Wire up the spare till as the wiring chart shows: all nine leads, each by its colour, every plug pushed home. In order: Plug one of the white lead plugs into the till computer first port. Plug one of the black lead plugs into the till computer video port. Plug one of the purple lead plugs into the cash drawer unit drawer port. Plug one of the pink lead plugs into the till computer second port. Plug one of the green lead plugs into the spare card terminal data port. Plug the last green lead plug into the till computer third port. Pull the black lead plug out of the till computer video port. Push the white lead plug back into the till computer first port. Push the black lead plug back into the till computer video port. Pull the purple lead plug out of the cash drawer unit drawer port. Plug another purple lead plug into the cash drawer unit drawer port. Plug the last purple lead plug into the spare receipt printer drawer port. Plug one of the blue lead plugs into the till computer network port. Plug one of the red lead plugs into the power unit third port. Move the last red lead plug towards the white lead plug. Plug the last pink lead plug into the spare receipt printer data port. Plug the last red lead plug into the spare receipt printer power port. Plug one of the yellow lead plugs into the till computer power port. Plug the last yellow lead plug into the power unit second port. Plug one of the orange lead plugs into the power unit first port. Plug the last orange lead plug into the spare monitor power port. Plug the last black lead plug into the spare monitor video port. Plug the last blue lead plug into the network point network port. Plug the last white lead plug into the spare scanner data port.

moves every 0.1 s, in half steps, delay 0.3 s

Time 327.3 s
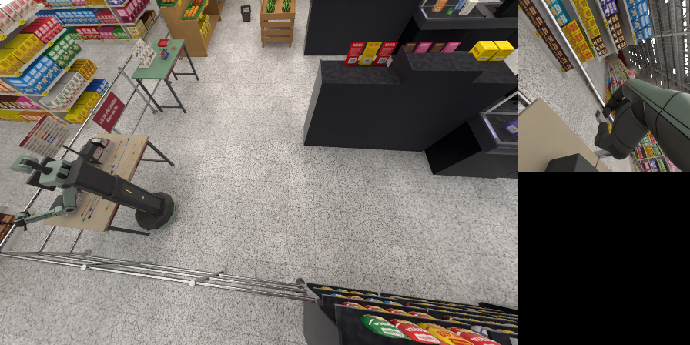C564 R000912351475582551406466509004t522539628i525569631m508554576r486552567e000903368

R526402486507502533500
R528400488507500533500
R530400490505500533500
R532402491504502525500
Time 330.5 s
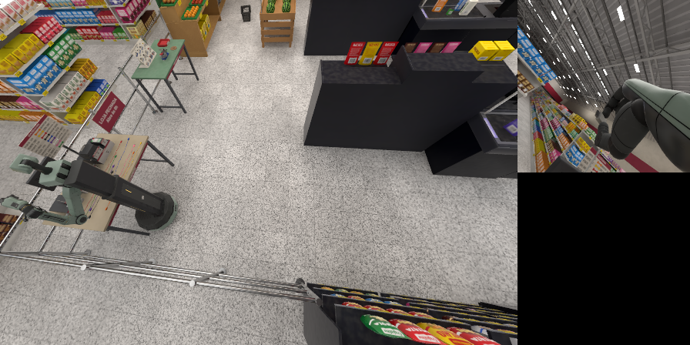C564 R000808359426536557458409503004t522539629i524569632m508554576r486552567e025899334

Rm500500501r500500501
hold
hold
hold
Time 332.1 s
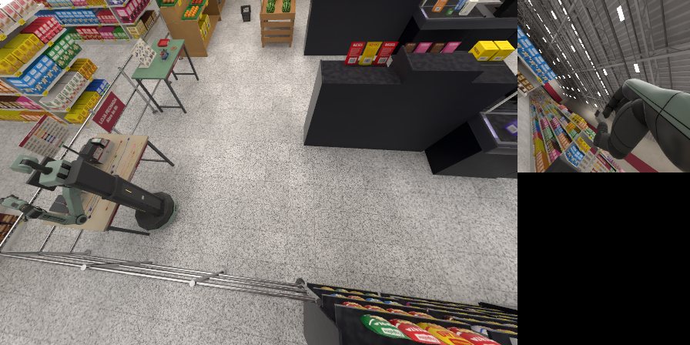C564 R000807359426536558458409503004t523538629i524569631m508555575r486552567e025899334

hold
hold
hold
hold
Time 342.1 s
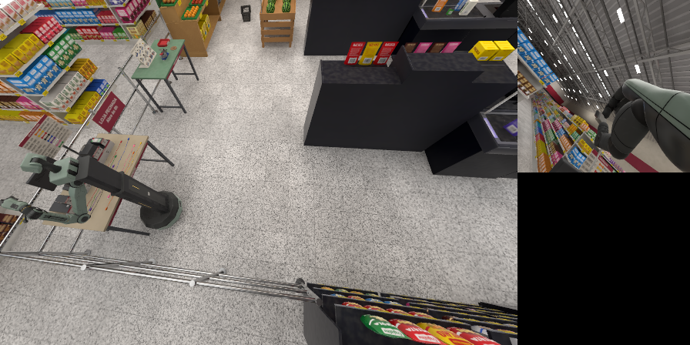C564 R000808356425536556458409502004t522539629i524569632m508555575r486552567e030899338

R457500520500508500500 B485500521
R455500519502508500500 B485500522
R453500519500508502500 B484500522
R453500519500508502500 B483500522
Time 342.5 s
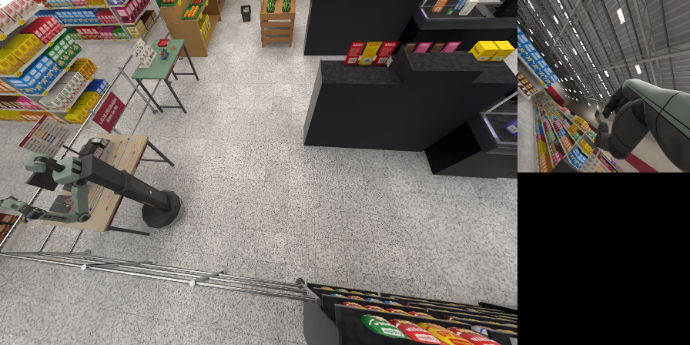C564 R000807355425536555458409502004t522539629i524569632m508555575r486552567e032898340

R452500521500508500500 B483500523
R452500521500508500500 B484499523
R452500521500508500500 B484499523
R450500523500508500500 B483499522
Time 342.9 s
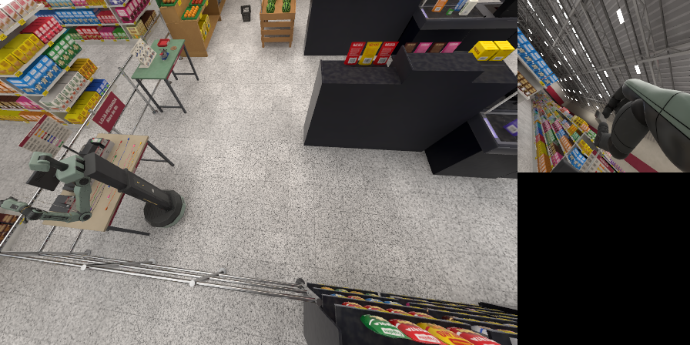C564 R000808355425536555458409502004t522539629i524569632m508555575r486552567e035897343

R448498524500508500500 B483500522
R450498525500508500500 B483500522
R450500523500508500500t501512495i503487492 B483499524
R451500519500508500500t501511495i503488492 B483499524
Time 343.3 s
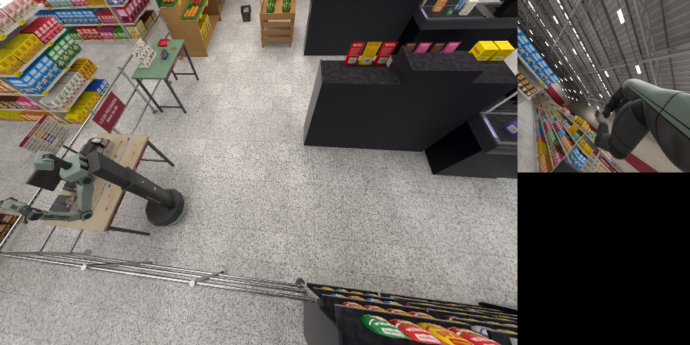C564 R000808354425536555458409502004t522539629i524569632m508555575r486552567e038896346

R451500519502508502500t501511496 B483499522
R450500525502510502500 B483500522
R447500528500510500500i501488493 B483500522
R448498524500508500500 B483499523
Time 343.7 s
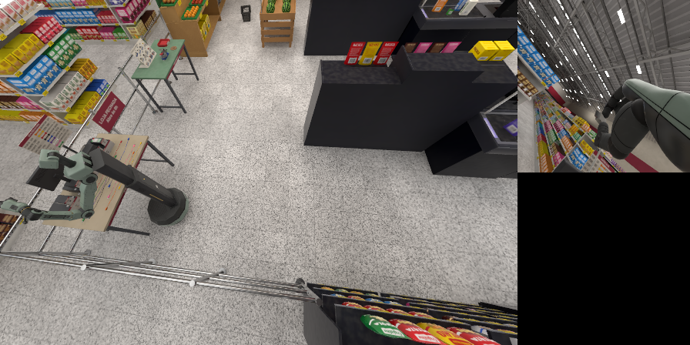C564 R000808353424536555458409502004t522539629i525569632m508555575r486552567e042894349

R452498521500508500500t501512495i501487492 B483499523
R455500519500508500500t502514494i503485491 B483500521
R452500523500508500500t501511495i502488493 B484500521
R449500527500508500500 B484499522
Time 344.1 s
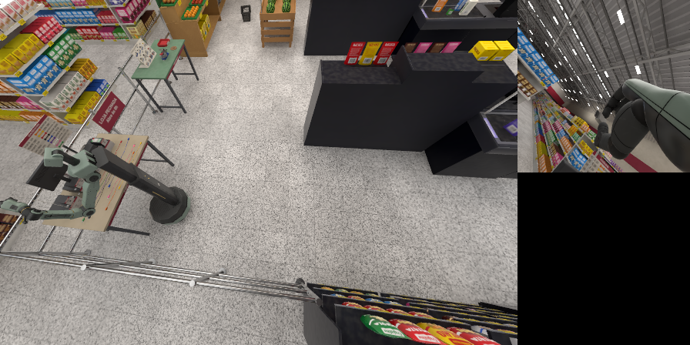C564 R000807353424536555458409501004t522538629i524569631m508555575r486552567e046893353

R452500521500508500500 B484499522
R455500519500508500500 B485500520
R454498523500508502500 B485500519
R454500523500508500500 B485499520
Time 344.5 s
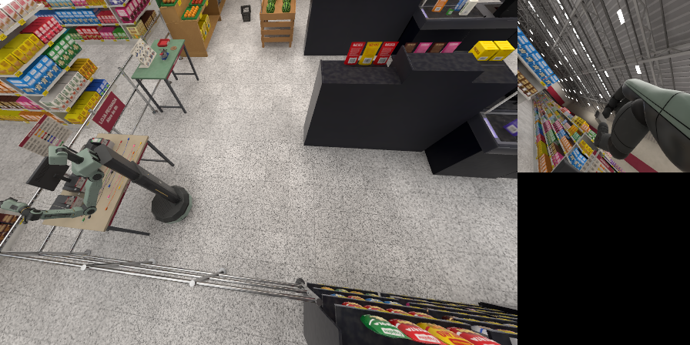C564 R000808353425536555458409501005t522538629i524569631m508555575r486552567e049890356

R456500522500506500500 B486499520
R459500520500506500500t501513495 B486500519
R459500520500508500500t501511495 B486500518
R460500520500508500500 B487500518
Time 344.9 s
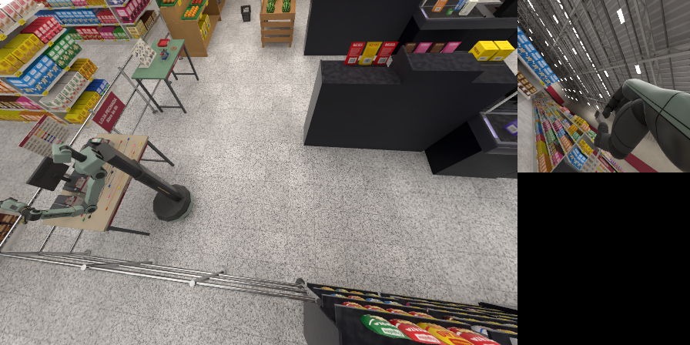C564 R000808353425536555458409502005t522538629i524569631m508555575r486552567e053888359

R462498521500506500500 B488500517
R463500519500506500500i502489493 B488500516
R463500517500506500500 B489500516
R465500519500506500500 B489500515
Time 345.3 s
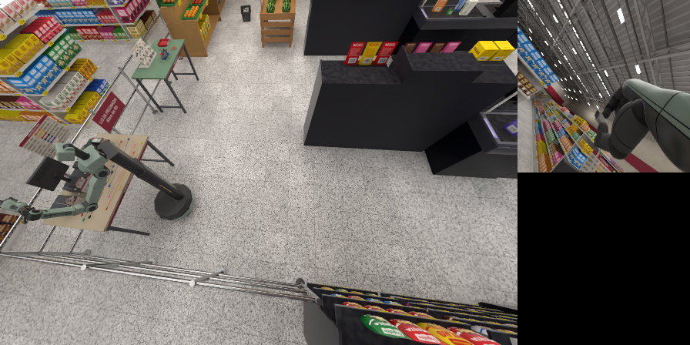C564 R000808354425536556458409502005t522538629i524569631m508555575r486552567e056885362

R467500517500506502500 B489500514
R469500518500506500500 B490500514
R471500516500504500500 B491500513
R474500514500504500500 B492500512
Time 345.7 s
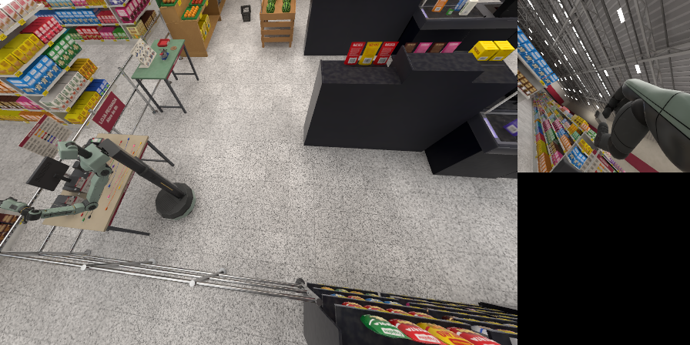C564 R000808354425536556458409502005t522538629i524569631m508555575r486552567e058882365

R473500516502506500500 B492500511
R476498514 B493500510
R478500515500504500500 B493500509
R480500513500504500500 B494500508
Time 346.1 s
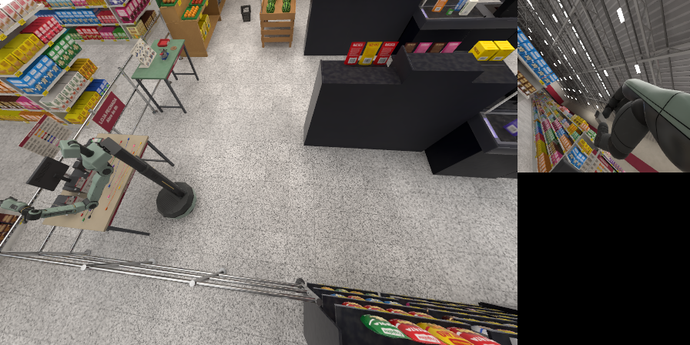C564 R000808355425536556458409502005t522538629i524569631m508555575r486552567e060880367

R482500511500504500500 B495500507
R484500510 B496500506
R487500508500502500500 B496500505
R489498508500502500500 B497500504
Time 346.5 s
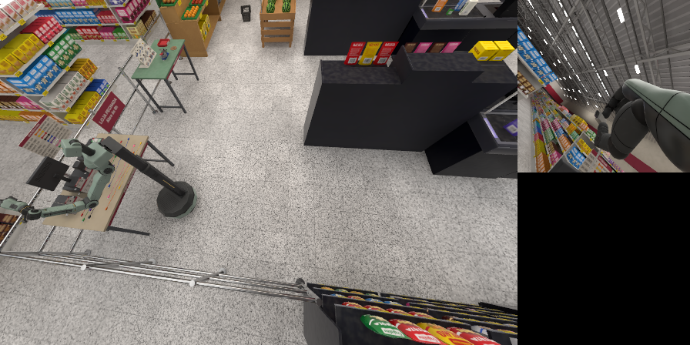C564 R000807356426536557458409502005t522538629i524569631m508555575r486552567e060879369

R491498509500502500500 B497500503
R493500507500502500500 B498500502
R495500505 B499500502
R507500509
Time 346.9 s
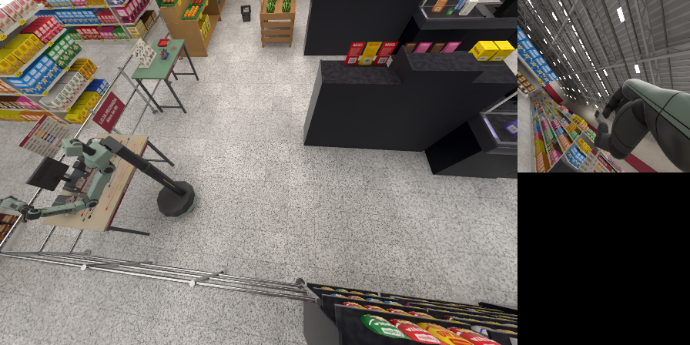C564 R000807357426536557458409502005t522538629i524569631m508555575r486552567e061878370

R512500512 B500500501
R505500509500502500500 B499500503
R495498505 B498500505
R493500503500502500500 B497500507
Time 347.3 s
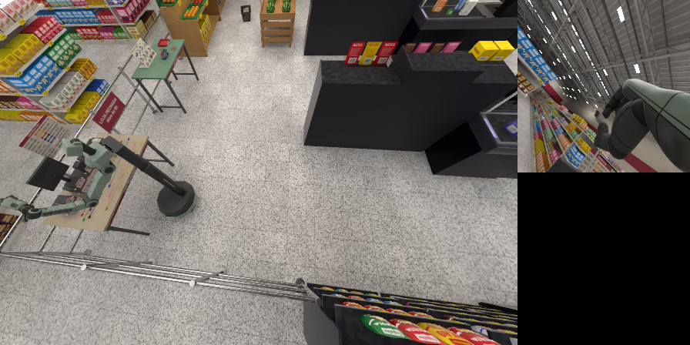C564 R000808358426536557458409502005t522538629i524569631m508555575r486552567e061878371

R491500505500502500500 B497500508
R489498508500502500500 B496500510
R484498510500504500500 B495500512
R482500511 B495500514
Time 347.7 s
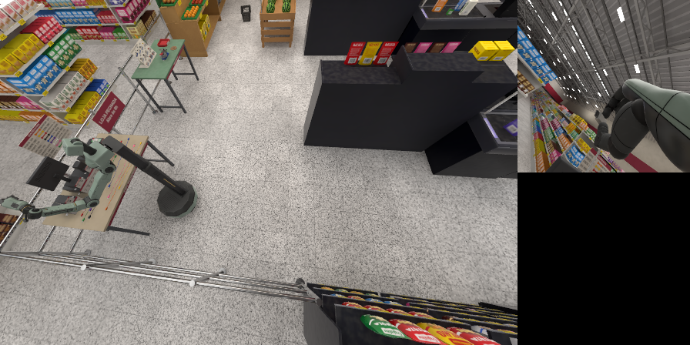C564 R000808358426536557458409502005t522538629i524569631m508555575r486552567e062878371

R480500513500504500500 B495500515
R478500515500504500500 B494500516
R473500518500506500500 B493500517
R472500524500506500500 B492500518
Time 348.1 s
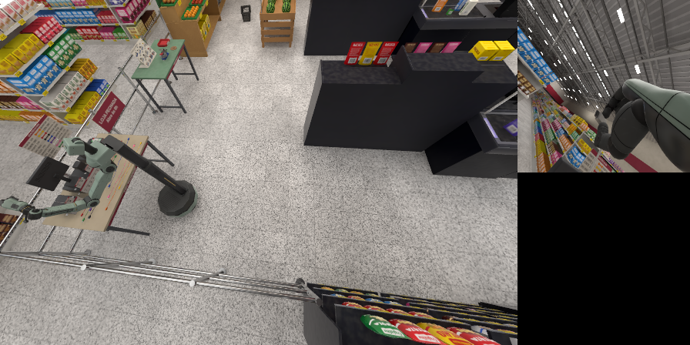C564 R000807356425536556458409502005t522538629i524569631m508555575r486552567e064877371

R470498524500506500500 B492499520
R468498525500506500500 B492499521
R468500523500506500500 B492499521
R463502529500508502500 B492499521
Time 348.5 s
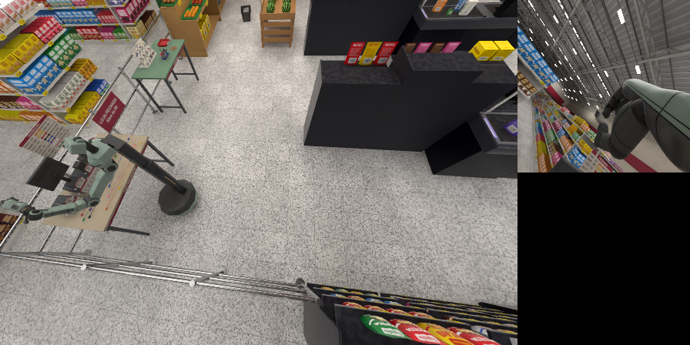C564 R000808354425536555458409501005t522538629i524569631m508555575r486552567e067875372

R461500530500508502500 B491499522
R461498532500508500500 B491499523
R463498533500508500500 B491499523
R461500532500508500500 B491499523
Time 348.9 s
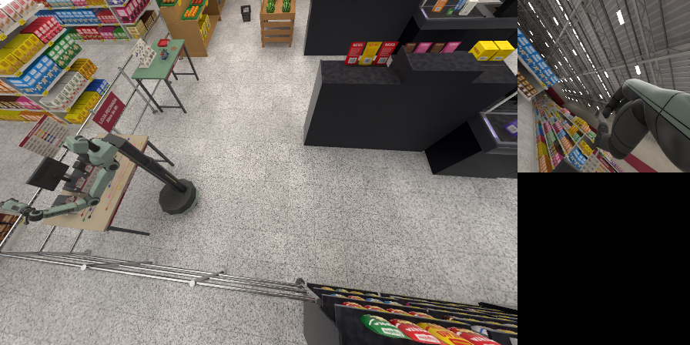C564 R000808352424535555459409501005t522538629i524569631m508555575r486552567e069872373

R459500532500508500500 B491499523
R458498534500508500500 B491499523
R460500534500508500500 B491499522
R460500534500510500500 B491499522
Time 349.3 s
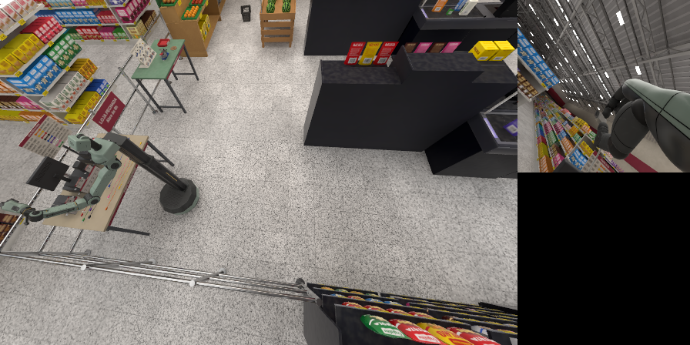C564 R000808351424536554458409501005t522538629i524569631m508555575r486552567e072869375

R461498532500508500500 B491499522
R461500532500508500500 B492499521
R461500532500508500500 B492500520
R461500532500508500500t501513494 B492500519
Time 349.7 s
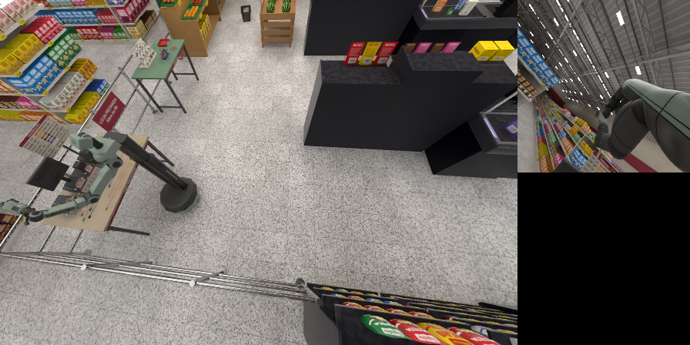C564 R000807350424536554458409501005t522538629i524569631m508555575r486552567e074865377

R465500531500508500500t501512495i502489494 B493500519
R469498530500506500500 B493500518
R470498526500506500500 B494500517
R470500526500506500500 B494500515
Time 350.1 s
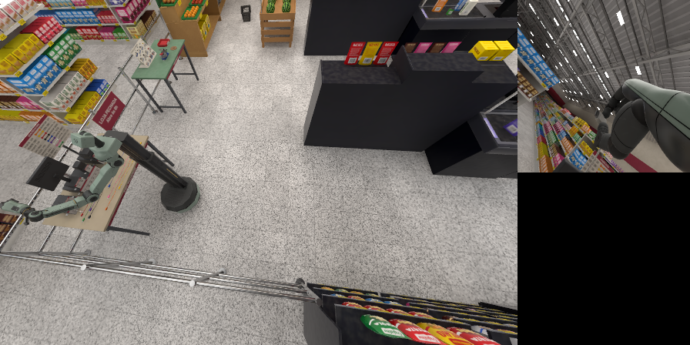C564 R000808351424536554458409501005t522538629i524569631m508555575r486552567e075861379

R472500524500506500500 B495500514
R474500524500506500500 B495500513
R476500523500504500500 B496500511
R479500519500504500500 B497500509
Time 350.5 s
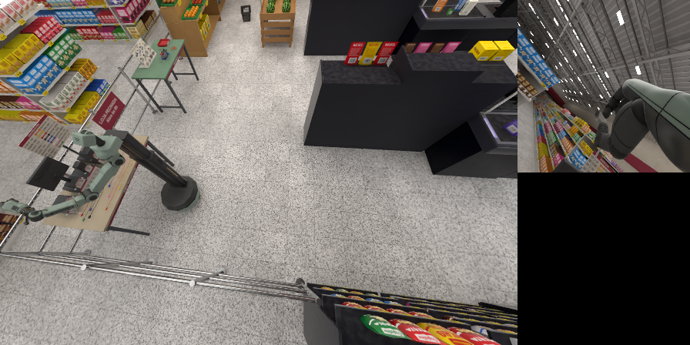C564 R000808351424536554458409501005t522538629i524569631m508555575r486552567e076858381

R481498519500504500500 B498500507
R485500516500504500500 B498500506
R488500512 B498500504
R490498511500502500500
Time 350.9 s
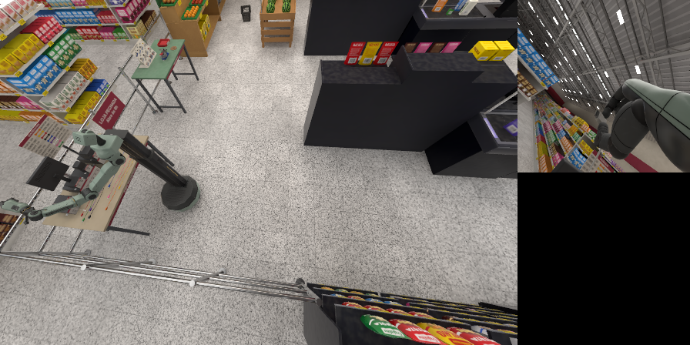C564 R000807353424536555458409502005t522538629i524569631m508555575r486552567e076856383

R492498511
R495500509500502500500
hold
R500500502
